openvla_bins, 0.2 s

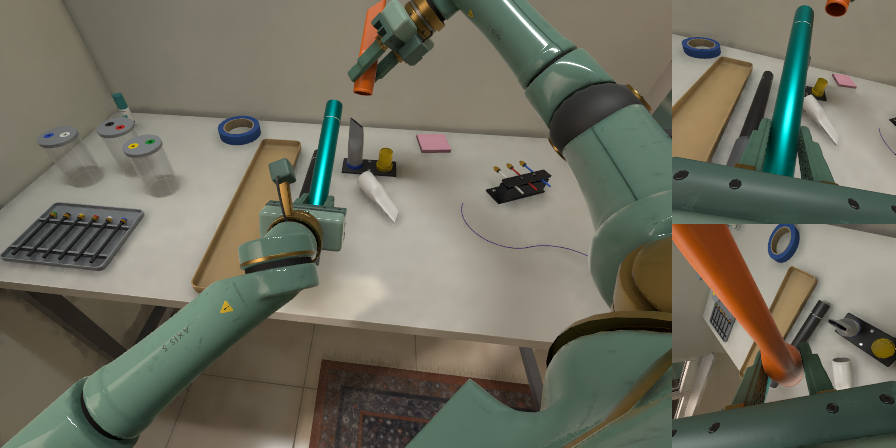R 49 -270 592, -68 46 58, 62 -6 78, 36. L -31 -36 530, 14 -39 91, 99 11 -11, 31. Camera 488, 0 -68 -73

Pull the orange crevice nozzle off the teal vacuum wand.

139 134 145 156 130 121 0 130 134 136 106 123 122 0
